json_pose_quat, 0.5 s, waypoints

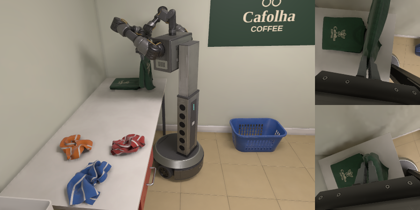R 496 -206 1145, 23 -28 -93, -91 -40 -10, 7. L 413 -12 1145, 22 -28 -93, -92 -39 -11, 7. Base. Camera -992 1594 1723, 54 -70 -46, -80 -59 -4
{"right": {"position": [0.496, -0.206, 1.145], "rotation": [0.054, 0.817, -0.547, 0.176], "gripper": 0.007}, "left": {"position": [0.413, -0.012, 1.145], "rotation": [0.053, 0.815, -0.551, 0.174], "gripper": 0.007}, "base": [0.000, 0.000, 0.000]}

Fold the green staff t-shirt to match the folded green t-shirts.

{"right": {"position": [0.499, -0.206, 1.144], "rotation": [0.054, 0.817, -0.547, 0.175]}, "left": {"position": [0.415, -0.012, 1.144], "rotation": [0.053, 0.815, -0.551, 0.173]}, "base": [0.098, 0.003, 0.073]}
